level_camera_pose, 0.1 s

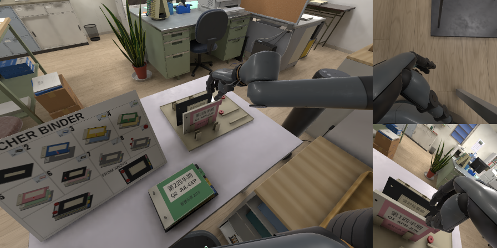R 107 348 474, -13 97 19, -45 -23 86, 23, tips 16 27 124, 25 67 125, 6 67 125, -14 67 120. L -304 940 -259, 1 72 70, 46 -62 63, 96, tips 17 13 122, 29 -106 123, 6 -107 125, -18 -107 121. Base. Head -8 48. Camera 1263, 0 74 67, 100 0 0
R527587368487597519455477586023t500500500i500500500m500500500r500500500 L424735185501572570546438563096t500500500i500500500m500500500r500500500 B500500500 E500500

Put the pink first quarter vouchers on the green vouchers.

R528589372481595526456468584023 E501500
